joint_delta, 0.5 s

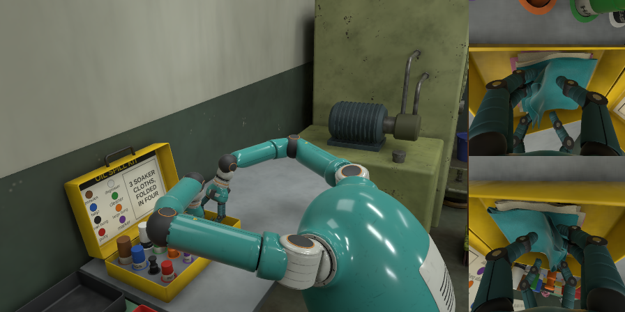R joints 112 60 -74 101 91 -65 -115, 569 -50 909, 24 34 -91, -97 0 -25, 28, tips 0 -23 145, 12 22 147, -12 22 146. L joints 122 53 -84 97 89 -73 -108, 572 51 911, 26 -11 -96, 96 1 26, 28, tips 0 23 145, 12 -22 147, -12 -22 147. Torso joints 385. Base. Camera -200 894 1643, 52 -77 -37, -84 -53 -6

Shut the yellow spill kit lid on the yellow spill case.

R519517515529514478519499t500500500i500500500m500501500 L532517498529523489516499t500500500i500500500m500500500 T498
